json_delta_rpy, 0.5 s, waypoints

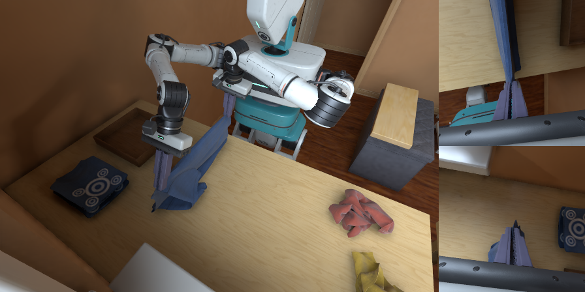R 642 -93 160, 43 0 -90, 1 -100 0, 6. L 250 -90 158, -11 -14 -98, 1 -99 14, 4. Base. Camera 880 241 690, -61 -36 -71, -51 86 0

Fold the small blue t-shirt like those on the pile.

{"right": {"position": {"x": 0.3, "y": -24.9, "z": 11.8}, "rotation": {"roll": 0.3, "pitch": 0.0, "yaw": -0.2}, "grip": 0.06}, "left": {"position": {"x": -0.2, "y": -23.9, "z": 12.8}, "rotation": {"roll": -1.7, "pitch": -0.1, "yaw": 0.1}, "grip": 0.00}, "base": {"forward": -0.5, "left": 0.0, "turn_left": 0.0}}
